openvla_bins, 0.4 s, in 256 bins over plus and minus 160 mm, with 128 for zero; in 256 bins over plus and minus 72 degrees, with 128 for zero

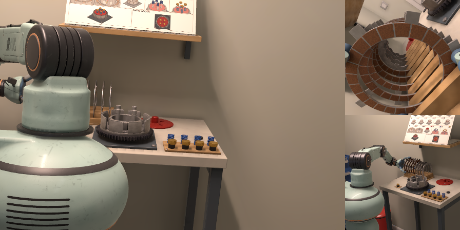R -424 -74 1606, 98 11 14, -14 96 22, 132, tips 0 -78 147, 62 38 149, -61 36 150. Base. Camera 431, 9 -97 -24

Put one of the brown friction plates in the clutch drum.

132 104 104 128 128 128 211 128 128 128 129 126 128 128 128 128 128 128 128
